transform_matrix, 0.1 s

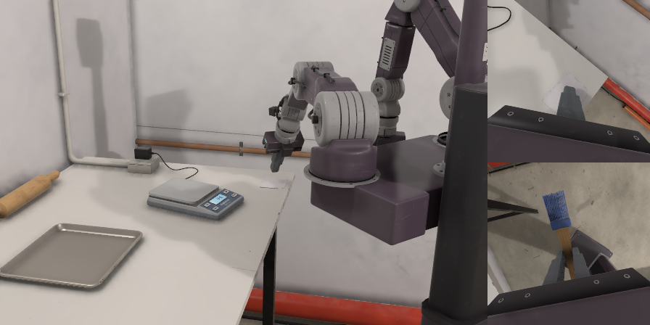R 322 -198 85, 0 1 -100, -70 -71 0, 18. L 653 -84 55, 51 -14 -85, -27 -96 -1, 0. Camera -700 900 632, 80 -51 -32, -54 -84 1
right matrix: 0.710 -0.704 -0.003 0.322 -0.704 -0.710 0.007 -0.198 -0.007 -0.003 -1.000 0.085; gripper: 0.018
left matrix: 0.816 -0.269 0.512 0.653 -0.232 -0.963 -0.136 -0.084 0.530 -0.008 -0.848 0.055; gripper: 0.000

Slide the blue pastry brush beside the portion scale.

right matrix: 0.710 -0.704 -0.002 0.321 -0.704 -0.710 0.006 -0.198 -0.005 -0.003 -1.000 0.085; gripper: 0.000
left matrix: 0.871 -0.320 0.372 0.641 -0.294 -0.947 -0.125 -0.048 0.393 0.000 -0.920 0.092; gripper: 0.015
